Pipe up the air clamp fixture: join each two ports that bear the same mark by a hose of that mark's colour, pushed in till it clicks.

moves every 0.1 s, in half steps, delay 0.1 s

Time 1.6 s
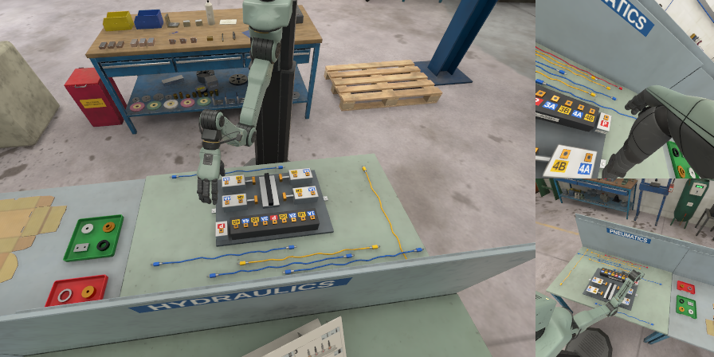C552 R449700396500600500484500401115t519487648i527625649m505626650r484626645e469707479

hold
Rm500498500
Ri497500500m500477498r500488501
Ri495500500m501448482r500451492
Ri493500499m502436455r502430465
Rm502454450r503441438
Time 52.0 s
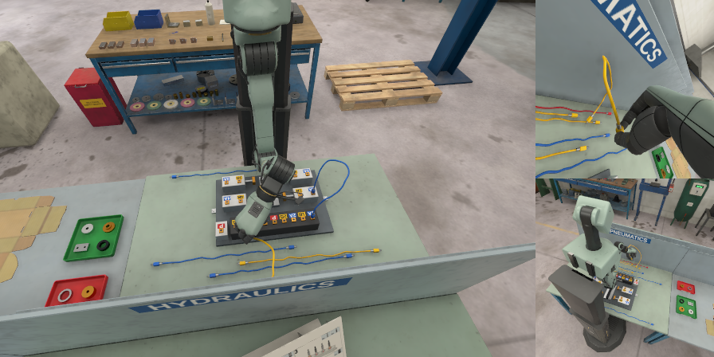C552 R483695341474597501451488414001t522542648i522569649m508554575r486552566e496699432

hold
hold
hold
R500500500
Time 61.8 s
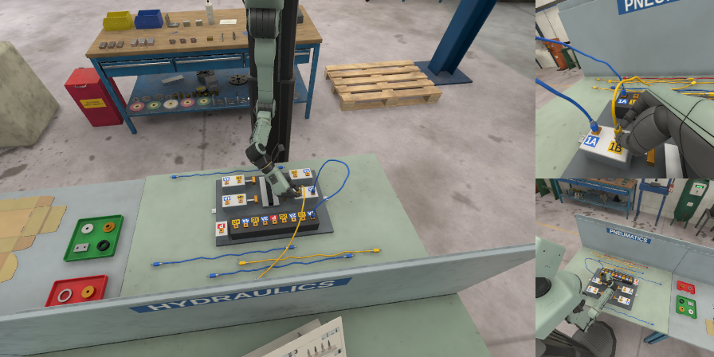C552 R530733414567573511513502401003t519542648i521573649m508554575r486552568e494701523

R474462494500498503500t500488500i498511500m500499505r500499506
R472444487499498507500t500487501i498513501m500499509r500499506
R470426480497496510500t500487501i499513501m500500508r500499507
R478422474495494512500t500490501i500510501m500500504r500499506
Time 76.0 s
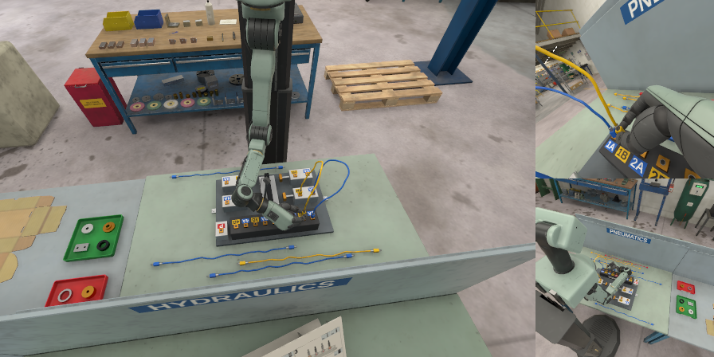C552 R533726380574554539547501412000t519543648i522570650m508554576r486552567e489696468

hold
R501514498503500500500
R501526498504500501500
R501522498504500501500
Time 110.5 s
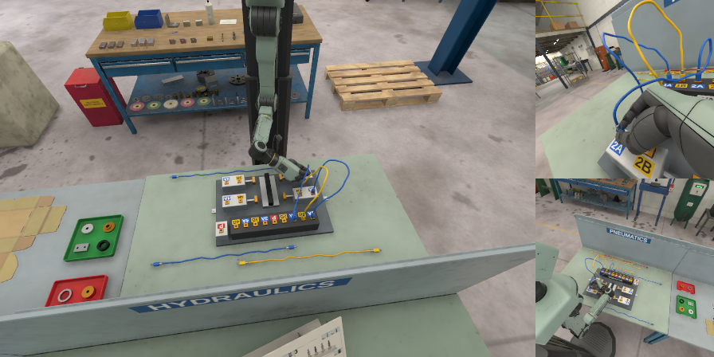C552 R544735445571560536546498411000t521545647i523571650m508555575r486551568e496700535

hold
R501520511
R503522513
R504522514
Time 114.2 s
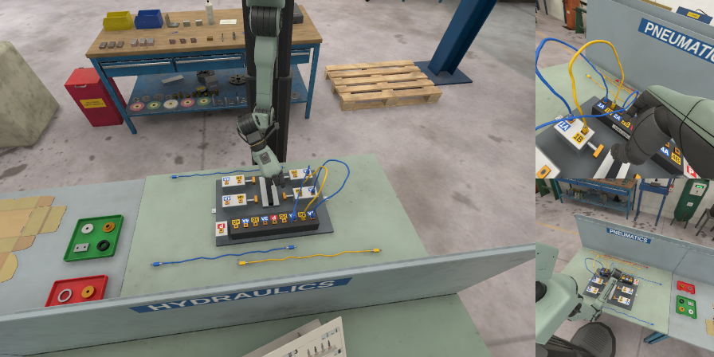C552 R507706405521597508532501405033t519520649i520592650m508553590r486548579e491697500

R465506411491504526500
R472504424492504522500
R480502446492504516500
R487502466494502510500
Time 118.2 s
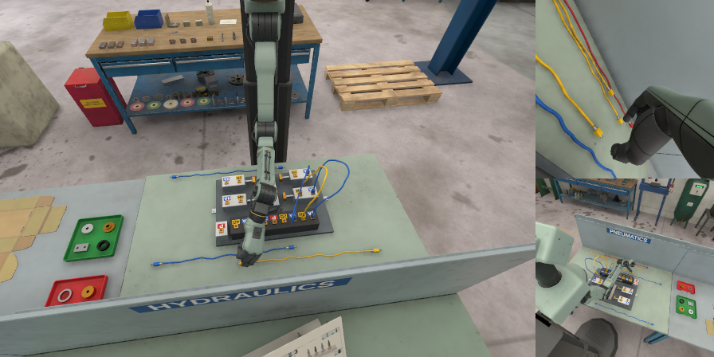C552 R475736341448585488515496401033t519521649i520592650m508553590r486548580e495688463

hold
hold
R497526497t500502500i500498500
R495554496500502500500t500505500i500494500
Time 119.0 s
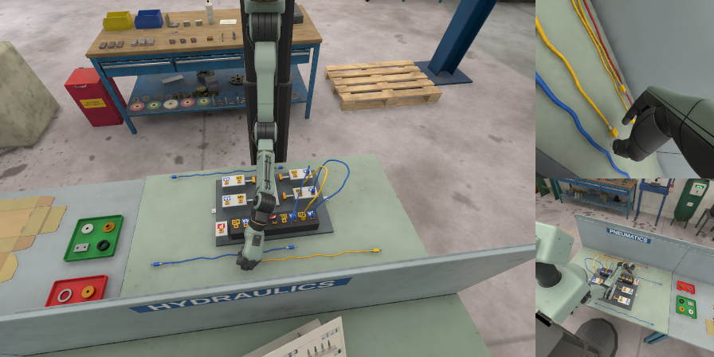C552 R474750339448585490513496401018t520531649i520582650m508553590r486548580e495686460

R502522501498500499500t500510500i501489500
R500512500t500508500i501494500
Rt500504500i501496500
Rt501505498i501494498
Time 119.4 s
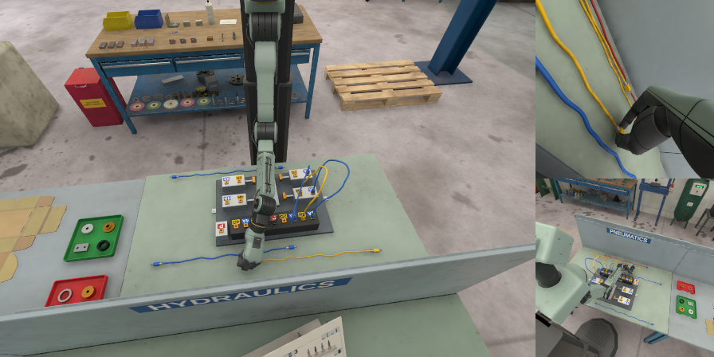C552 R474754339448585489513496401003t519540649i521571651m508553590r486548580e495686459

Rt503517494i503481493m500500497r500501497
Rt504527489i505472487m500499496r500500496
Ri505473489
Rt504527489i505472487m500500496r500500497
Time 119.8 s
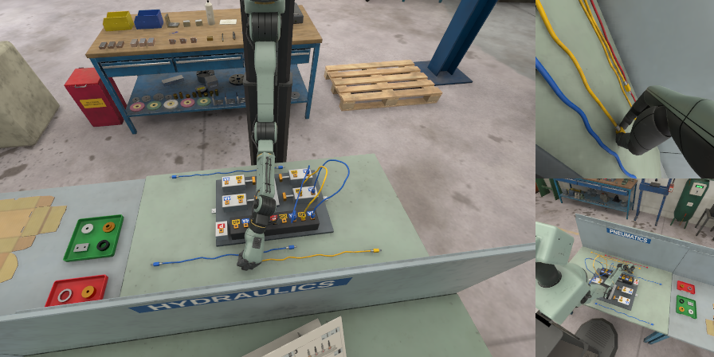C552 R474754339448585489513496401000t519542648i522569650m508552587r486549576e495686459

Rt504528489i505471487m500500496r500500497
Rt504526490i505472488m500500496r500500497
Rt504524491i504474489m500500496r500501497
Rt505522492i503476490m500500496r500501497
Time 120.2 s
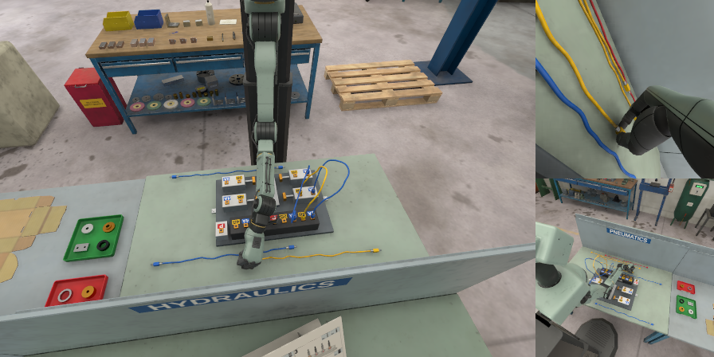C552 R474754339448585489513495401000t518543648i522569650m508552581r486549572e495686459

Rt505520493i504479492m500500496r500501497
R500496503t505528489i503471487m500501497r500501497
R501484506t508535484i498466481
R498448499501504496500t510534485i502466482m500501498r500501498
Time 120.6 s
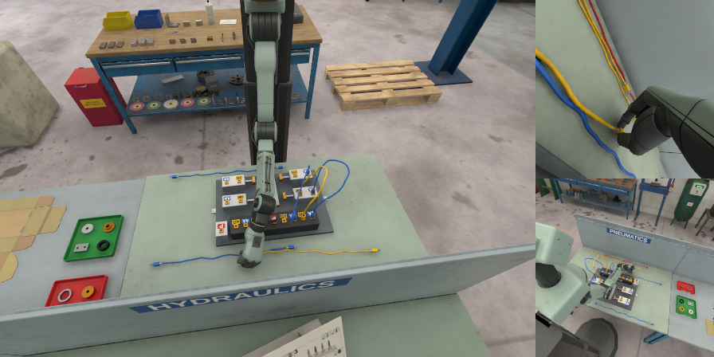C552 R474751340448585489513496401000t515543648i524568650m508553577r486550569e495687460

R496416499499508492500t511532486i504468484m500501498r500502499
R490396502499512489500t512533486m500501499
R485386503499516486500t512537484i507465482
R482382500500518484500t512538482i507463480
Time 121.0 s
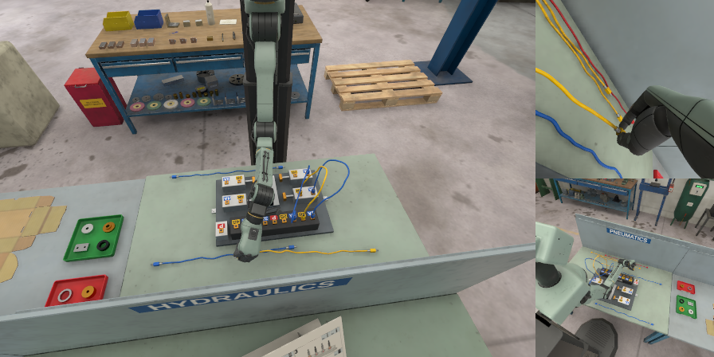C552 R473730340455589492504493400000t517542648i522568650m508554576r486552568e494687460

R482382500498520483500
R470388501497520482500
R445404501498520480500
R416432498498520480500
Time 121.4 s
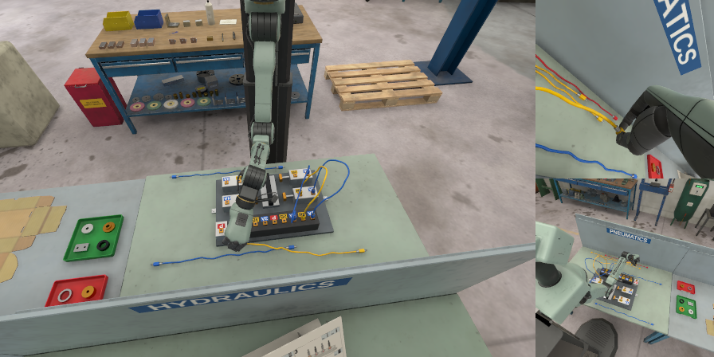C552 R466707341467594496489492401000t518542648i522568650m508554576r486552568e490683454

R391468493497520482500
R379492493496518483500t509534486i506469485r500500499
R379498493496516483500t509527490i505475490m500501498r500501498
R382498495494514485500t509523492i504479492
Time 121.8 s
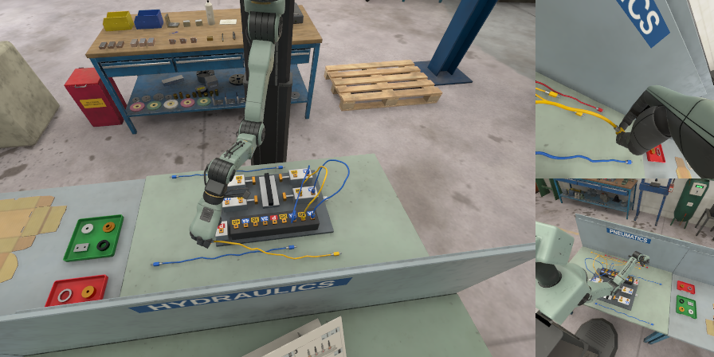C552 R441703339480598497474492404000t518542648i522568650m508555575r486552567e477677449

R382498495492514485500t508526490i505475489m500500499r500499500
R380498494492512485500t506530488i506471487m500499501r500499501
R380498494493512486500t505533486i506467484
R381500492493510486500t506537483i508464481
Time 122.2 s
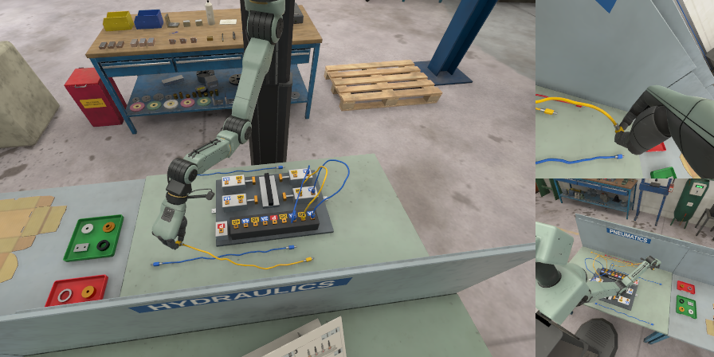C552 R415703338491599494464491407000t521542648i522569650m508554575r486552567e463669446

R381500492493510486500t506538482i508462480m500500501
R391498493492508488500
R414498496492506491500
R430498496495504493500
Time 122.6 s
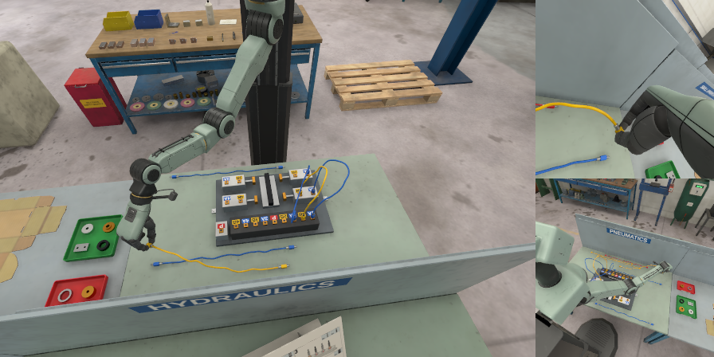C552 R391703336501599490458491410000t521542648i522568650m508554576r486552567e448657442

R437498497495504493500
R448498525492504491500
R460500563490504487500
R484502578492502488500
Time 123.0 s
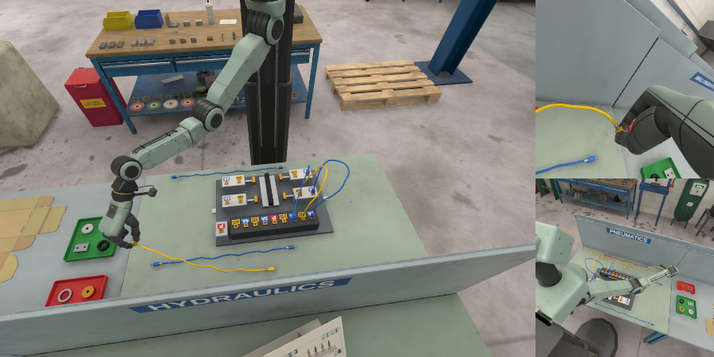C552 R380703342509598485454490412000t521542648i522568650m508554576r486552567e440654446

R512500573495500491500
R527500567496500492500
R532500571496500492500
R535502583496498489500
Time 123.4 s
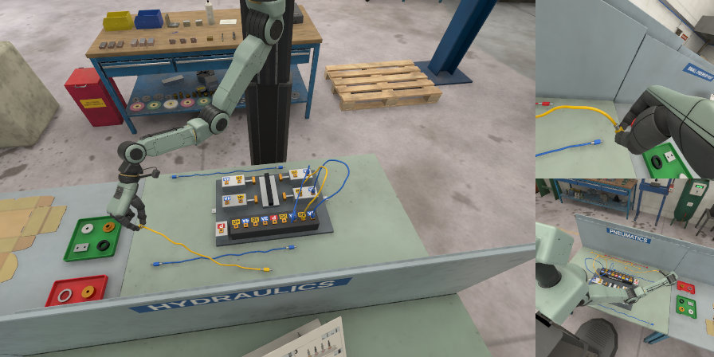C552 R383702356514597481453489412000t521542648i522568650m508554576r486552567e442665456

R537502596496496486500
R539502606496496486500t505538482
R542502608496494486500
R544502607496492486500
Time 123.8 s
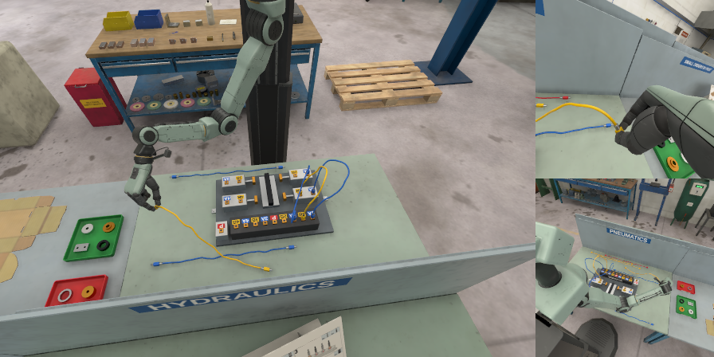C552 R392703381523594477454489412000t521543648i522568650m508554576r486552567e451683475

R548502605496490486500
R559502598497488485500
R574502586497488485500
R592502561497486485500
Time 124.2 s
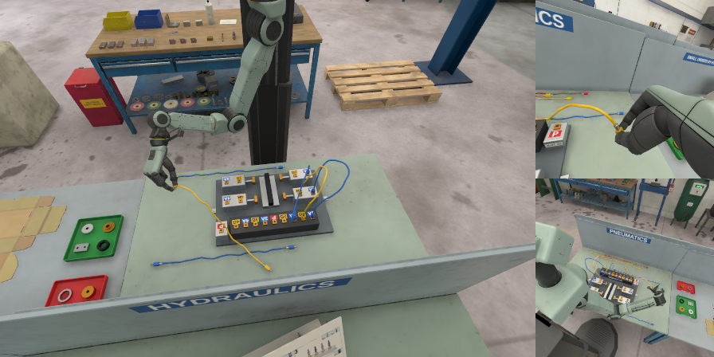C552 R406703402534591475459490409000t520543648i522568650m508554576r486552567e460692489

R608502543497484485500
R611502535497484485500
R611502535497482485500
R611502535500480484500
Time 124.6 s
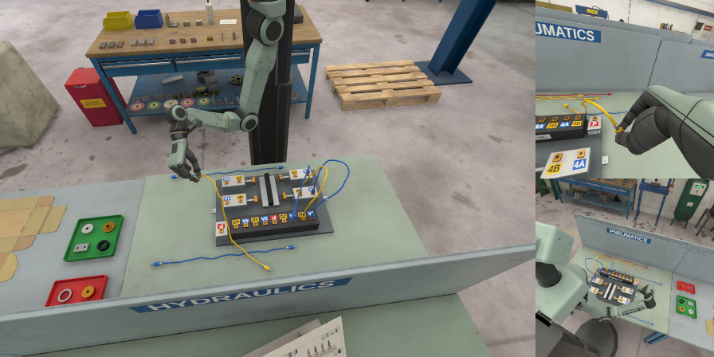C552 R430703411545586477469491405000t520543648i522568650m508554576r486552567e473697497

R612502534500480484500
R612502534500480484500
R612502534500478484500t504538482i508462479
R614502532500476484500
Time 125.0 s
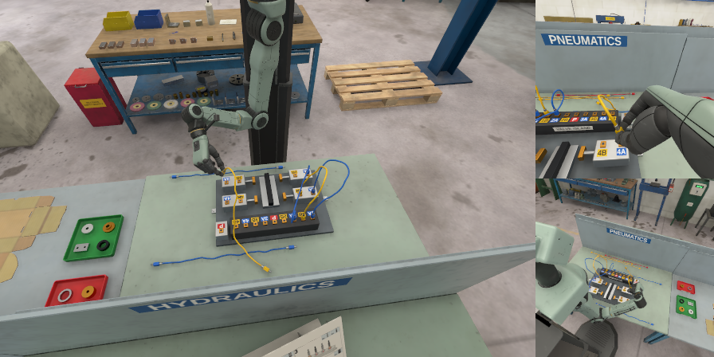C552 R455703420557581484482493402000t520543648i522568650m508554576r486552567e485700505

R612502531500476484500
R611502533500476484500
R611502533503474484500
R612502531504472485500
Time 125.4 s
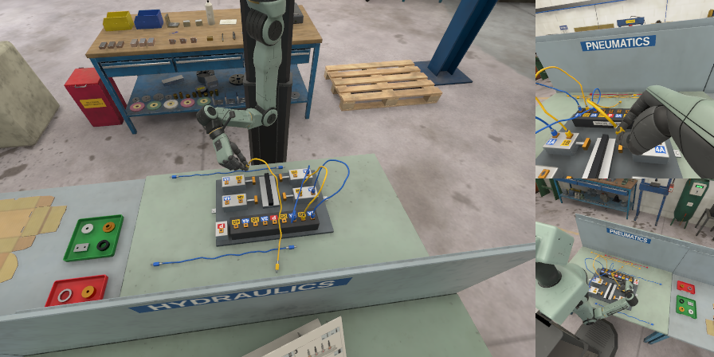C552 R480703427567575496500494400000t518543648i522568650m508554576r486552567e496701513

R612502531504472485500
R614502532504474485500
R614502532504472485500
R612508531506472484500
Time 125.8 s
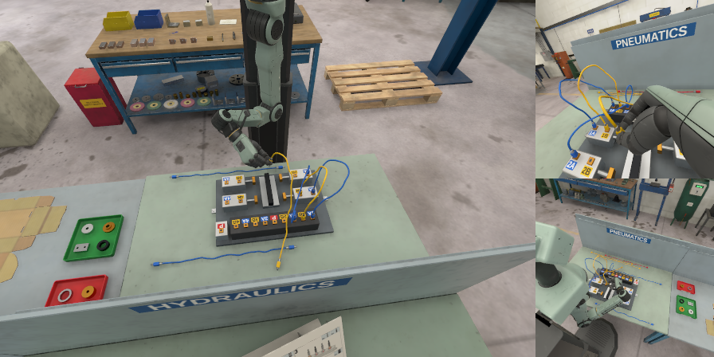C552 R505703435573568512520496402000t518543648i522568650m508554576r486552567e502700521

R605524527507472485500
R587556523507470488500t508537483
R570584519507472488500
R554590516506478490500
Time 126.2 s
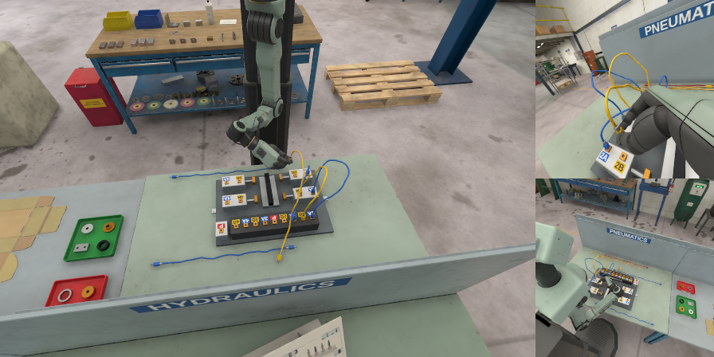C552 R524714441574559532540499409000t518543648i522568650m508554576r486552567e501699526

R539582512505486494500
R520564507503492497500
R507544504
R502522501
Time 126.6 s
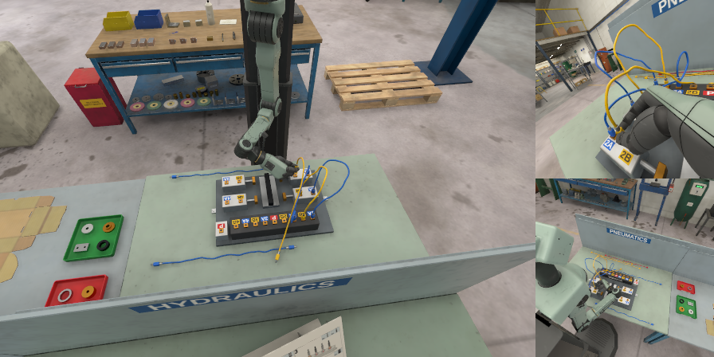C552 R530728443573556539547500412000t518543648i522568650m508554576r486552567e500699526

Rt507534485i507466482
Rt506527489i505472487m500500498r500501499
Rt506520493i504479491m500501498
R498502499502500501500t505517495i503481493m500500499
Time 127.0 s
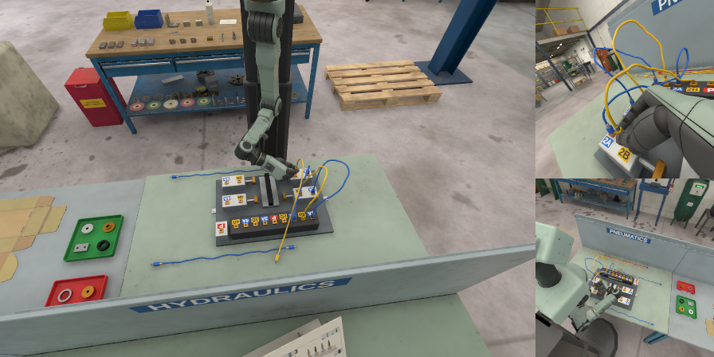C552 R530729443573556539547500412000t519542648i522568650m508554575r486552567e500699527

R498508496506500502500m500500501
R498514493510500503500r500499501
R496516492510500503500
R495514493507500504500
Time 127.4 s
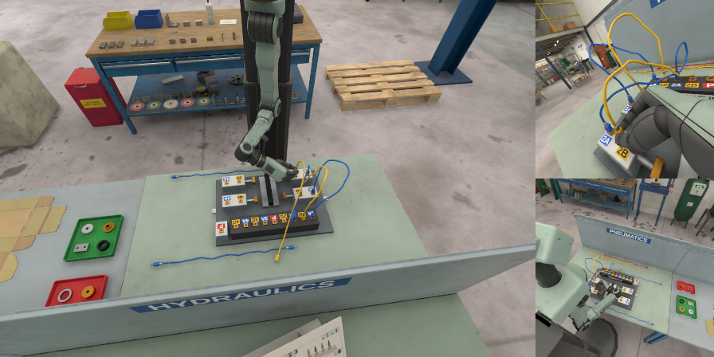C552 R529731442572555542547506412001t520541649i522568650m508554575r486552567e499700524

R497514497
R500512500502500501500
R500514503t503520493
R501518506t503524491i504477490
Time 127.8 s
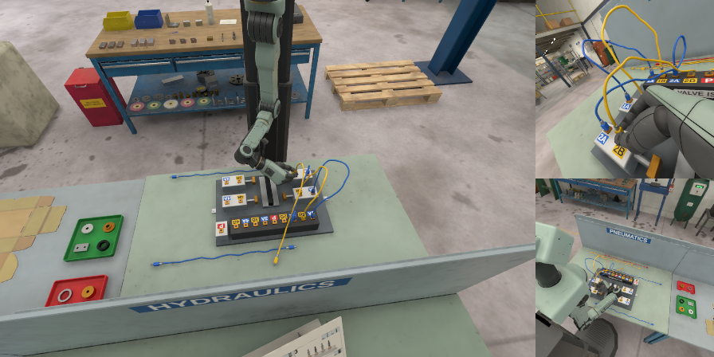C552 R528733441572555543547508412001t522541649i522568650m508554575r486552567e499700523

R502516507t502528489i505473488
Rt500531487i505469485
R503508505t501534485i507465482
Rt503537482i508462479
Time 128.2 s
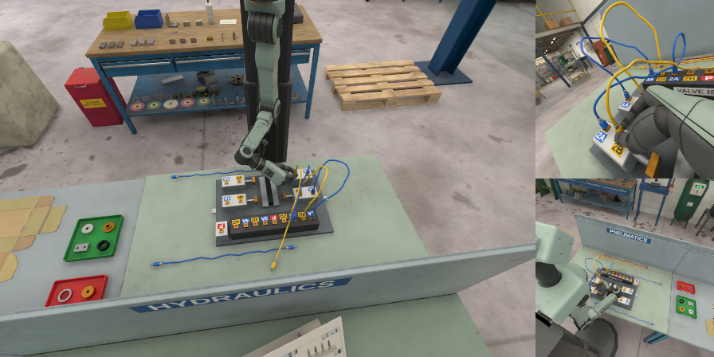C552 R529735441572555543547508412000t522542648i522569650m508554575r486552567e499700523

Rt503538482i507461479
hold
hold
R502510510
R501516514
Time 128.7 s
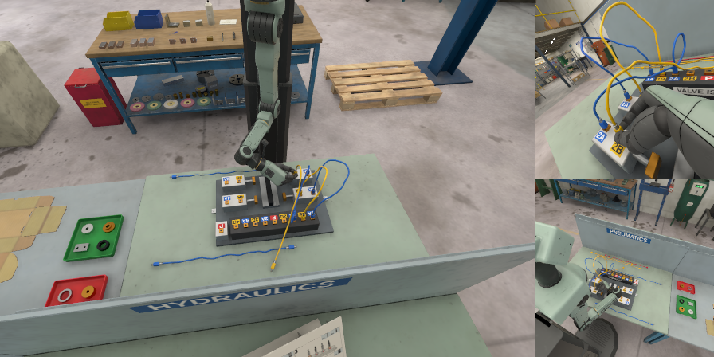C552 R528735442572555543547508412000t522543648i522569650m508555575r486552567e499700524

R500520518
R502524520
R505524519
R507518516
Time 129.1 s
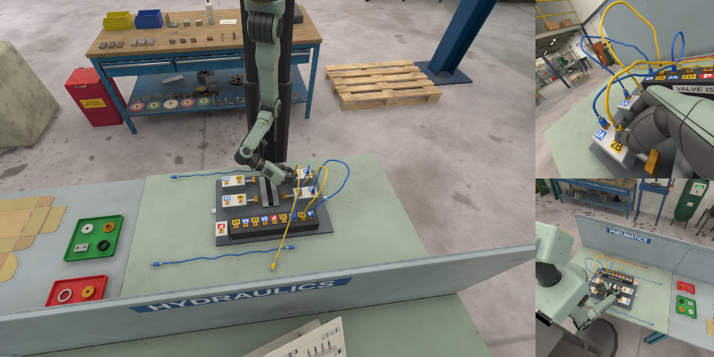C552 R528737442572555542546507412000t522544648i523570651m508555575r486552567e500700524

R508518515
R507520514
R504522514
R500522516
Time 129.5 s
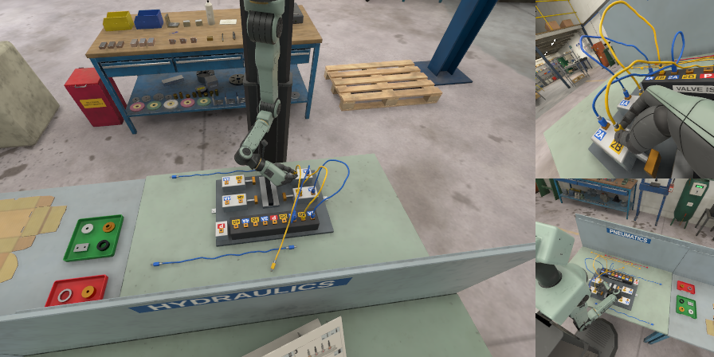C552 R528737442572555542546507412000t523544648i523570651m508555575r486552567e499700524

R502520517
R506520518
hold
hold
